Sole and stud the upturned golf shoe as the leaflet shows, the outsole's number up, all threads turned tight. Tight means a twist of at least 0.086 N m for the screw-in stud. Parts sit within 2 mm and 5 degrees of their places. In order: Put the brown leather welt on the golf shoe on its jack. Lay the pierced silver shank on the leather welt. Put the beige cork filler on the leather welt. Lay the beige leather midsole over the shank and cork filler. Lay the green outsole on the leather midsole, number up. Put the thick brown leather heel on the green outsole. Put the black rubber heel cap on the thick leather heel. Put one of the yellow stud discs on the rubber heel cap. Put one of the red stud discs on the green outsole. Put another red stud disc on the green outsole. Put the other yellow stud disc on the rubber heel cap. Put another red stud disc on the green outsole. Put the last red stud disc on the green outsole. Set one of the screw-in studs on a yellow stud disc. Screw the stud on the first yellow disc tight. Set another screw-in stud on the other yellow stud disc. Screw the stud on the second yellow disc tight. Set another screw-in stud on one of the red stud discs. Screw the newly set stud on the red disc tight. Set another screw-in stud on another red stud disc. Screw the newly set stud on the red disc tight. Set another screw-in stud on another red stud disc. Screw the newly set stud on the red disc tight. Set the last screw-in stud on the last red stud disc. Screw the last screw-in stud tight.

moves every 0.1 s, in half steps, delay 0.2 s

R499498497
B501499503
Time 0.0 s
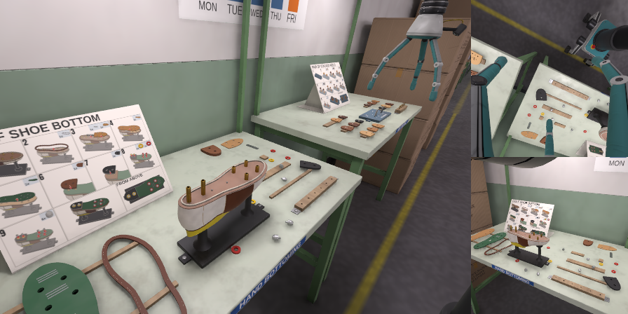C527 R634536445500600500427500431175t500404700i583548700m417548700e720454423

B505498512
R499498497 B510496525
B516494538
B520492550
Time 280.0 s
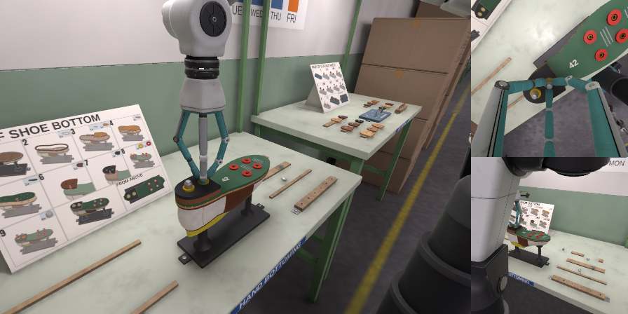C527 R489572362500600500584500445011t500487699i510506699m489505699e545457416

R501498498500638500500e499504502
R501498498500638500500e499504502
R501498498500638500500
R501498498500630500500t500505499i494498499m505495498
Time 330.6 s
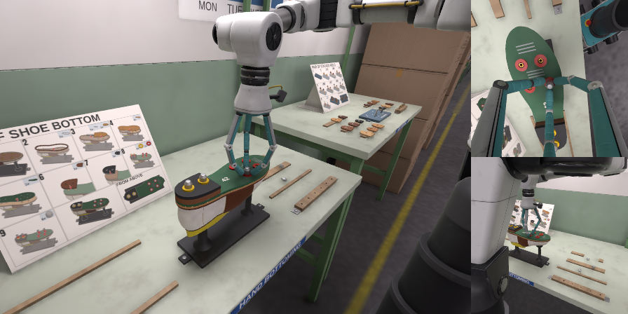C527 R513577380500600500518500402019t500484699i514508699m486508699e564485450

R503498499500362500500
R501498496500362500500
R501498496500362500500
R501498496500362500500
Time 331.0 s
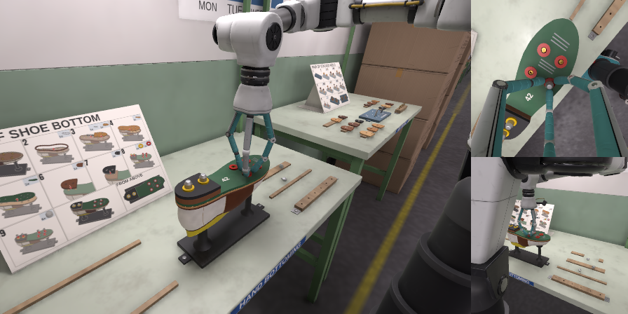C527 R513577380500600500584500445020t500483699i514508699m486508699e564485450

R501498498502362501500e500496500
R501498498502362501500
R501498496500362500500
R501498496500362500500
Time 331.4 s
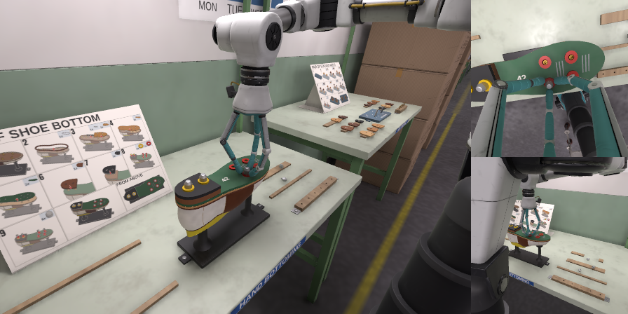C527 R513577380500600500595500533020t500483699i514508699m486508699e563484450

R501498498500362500500
R501498498500362500500e503496503
R501498498500364500500
R501498496500364500500
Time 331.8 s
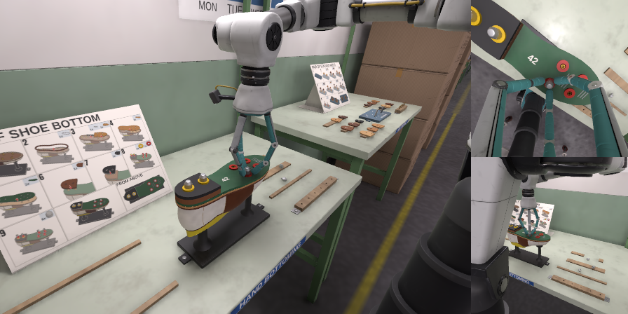C527 R513577380500600500541500591020t500483699i514508699m486508699e563485450

R501498496500362500500
R501498498500362500500
R501498498500362500500
R501498498500362500500e500494500
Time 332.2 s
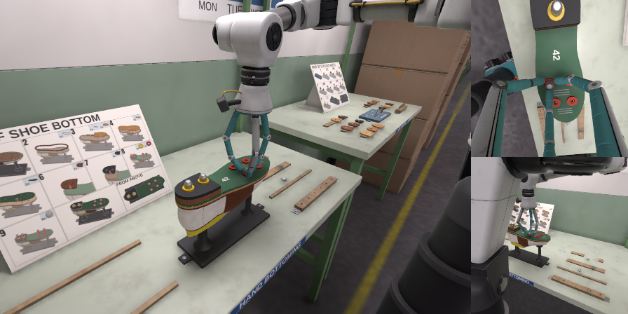C527 R513577380500600500472500596020t500483699i514508699m486508699e563484450

R501498496500362500500
R501498496502362501500
R501498496502362501500
R501498498500362500500
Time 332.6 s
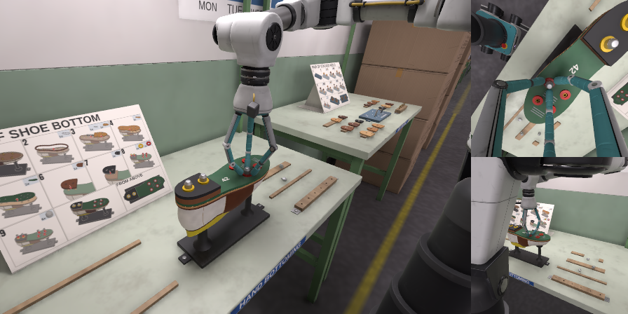C527 R513577380500600500407500537020t500483699i514508699m486508699e563483450

R501498498501370498500t500502500i498499500m502499500
R501498498501408498500t500504500i496498500m504498500
Rt500504500
Rt500504500i496498500m504498500
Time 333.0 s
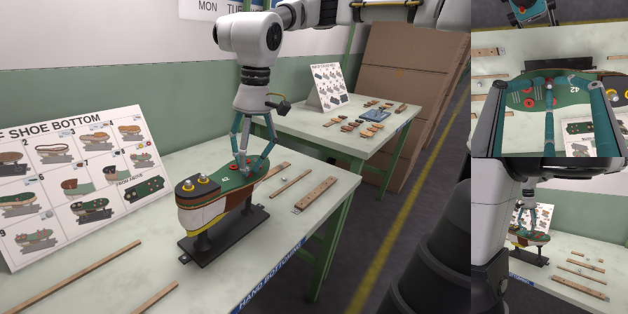C527 R513577380500600500405500468019t500483699i514508699m486508699e563484450

Rt500504500i501500500m501500500
Rt500501500i497498499m503498499
Rt500505498i492495497m509495497
Rt500509496i486492494m514492494
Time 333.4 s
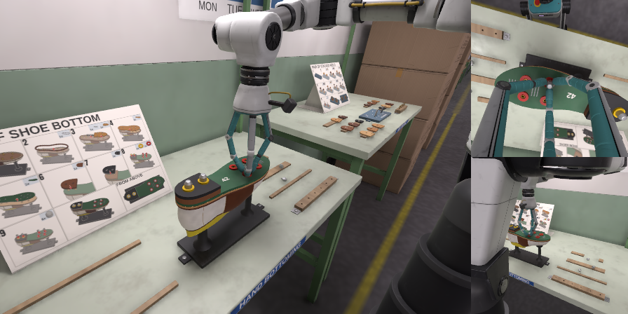C527 R513577380500600500414500449013t500488700i512507700m489507700e563484449

R501498498500508500500t500510496i486492494m515492494
R501498498500544500500e503496503
R501498496499588502500
R501498496502622501500
R501498496500634500500t500506498i490496497m509494496
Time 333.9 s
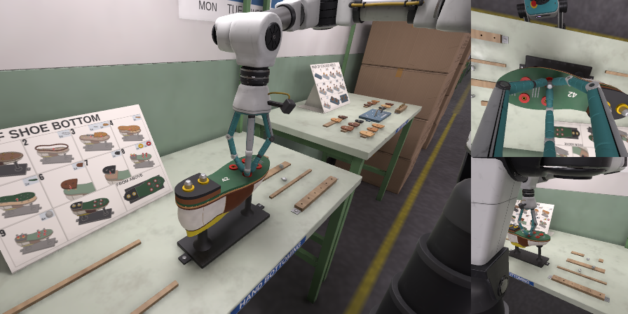C527 R513577380500600500408500460010t500489699i511506699m490506699e563484449

R501498498500636500500t500507498i489495496m511493496
R501498498500638500500t500508497i488494495m512492494e503500503
R501498498500638500500t500509497i486493495m514492494
R501498498500638500500
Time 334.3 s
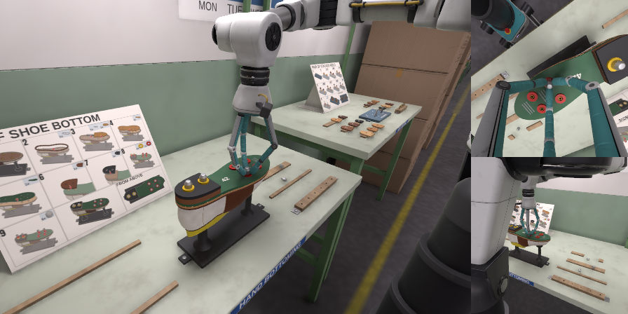C527 R513577380500600500407500536011t500488699i511506699m490506699e563484449

R501498496502638501500
R501498498502638501500
R501498496502638501500
R501498498499638502500e506498506
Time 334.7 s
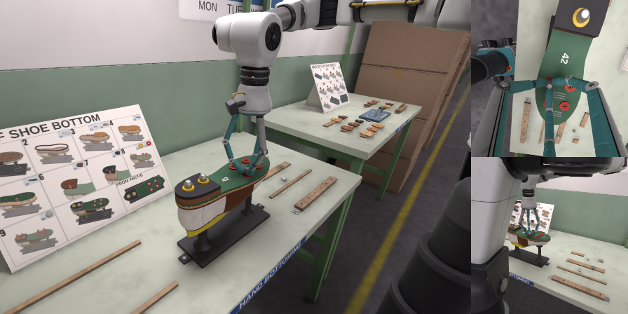C527 R513577380500600500462500592010t500488699i511506699m490506699e563484450

R501498498499638502500
R501498498500638500500
R501498498500638500500
R501498498500638500500
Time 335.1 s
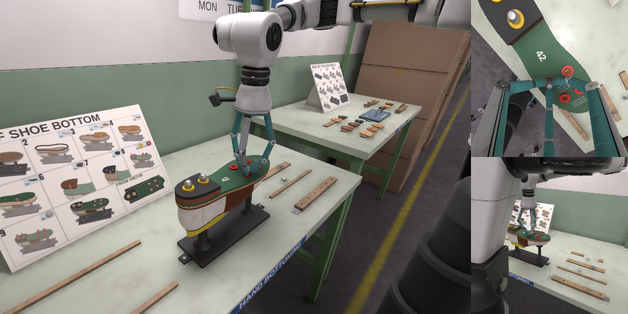C527 R513577380500600500541500591010t500488699i510506699m490506699e563484450

R501498498500638500500e500500500
R501498498500638500500
R501498498500638500500
R501498498502638501500
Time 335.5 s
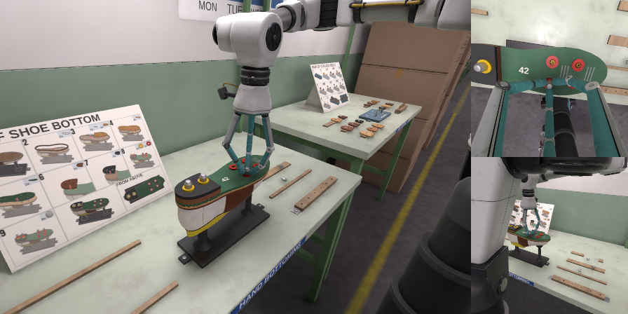C527 R513577380500600500597500523010t500488699i510506699m490506699e563484450

R503498499502638501500
R503498497500636500500
R501498498500638500500e503500503
R501498498500638500500i486495495
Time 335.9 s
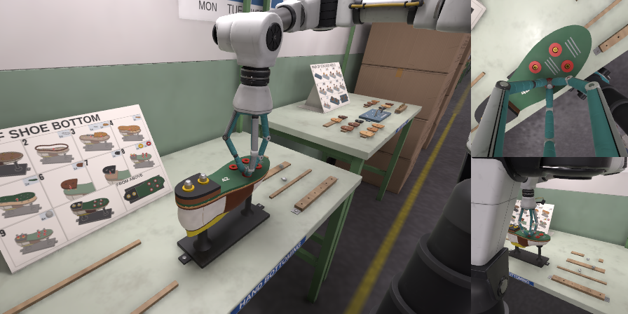C527 R513577380500600500589500454010t500488699i510506699m490506699e563485450

R501498498500638500500
R503498497500638500500
R503498499500638500500
R501498496500630500500t500507498i489496496m510493496
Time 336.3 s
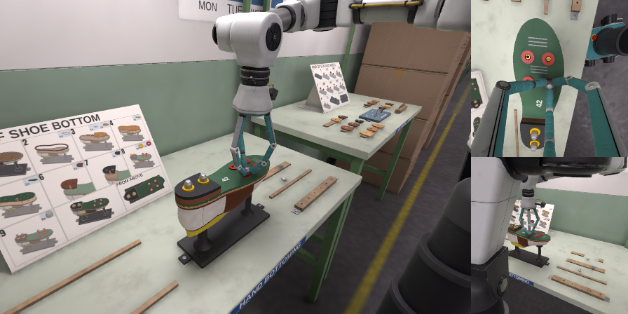C527 R513577380500600500528500404011t500488699i510506699m490506699e564485450

R501498496500592500500t500502499i497498499m503498499
R501498496500550500500t500499500i501500500m499500500e500494500
Rt500499500i501501500m499501500
Rt500498500i502501500m499501500
